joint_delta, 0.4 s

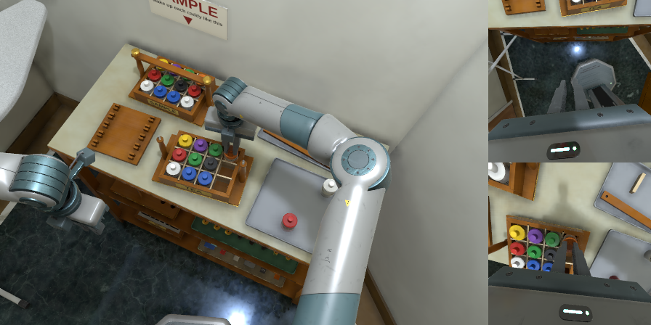R joints 102 19 -114 81 -75 73 -113, 687 -99 95, 0 0 -100, -17 -98 0, 15. L joints 111 45 -87 137 -68 91 -100, 393 180 247, 0 0 -100, -23 -97 0, 17. Torso joints 659. Base. Camera 175 -137 1087, 43 0 -90, 7 -100 3

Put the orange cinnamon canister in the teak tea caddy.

R488498494501486488506485 B500500500
